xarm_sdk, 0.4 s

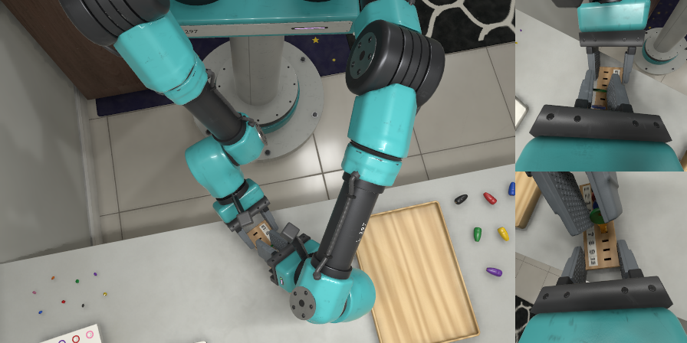R 649 -16 32, 67 47 -58, 58 -82 0, 50. L 681 2 82, -51 -63 -58, -55 76 -34, 24. Camera 774 -25 1007, -25 1 -97, 3 100 0
right.set_servo_cartesian([649.2, -15.8, 31.9, 179.6, -54.7, 35.6])
right.set_gripper_position(449)
left.set_servo_cartesian([681.3, 1.8, 81.8, -149.4, -47.7, -167.8])
left.set_gripper_position(216)

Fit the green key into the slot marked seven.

right.set_servo_cartesian([649.2, -15.8, 32.2, 179.6, -54.7, 35.5])
right.set_gripper_position(359)
left.set_servo_cartesian([681.3, 1.8, 71.9, -149.4, -47.7, -167.8])
left.set_gripper_position(155)
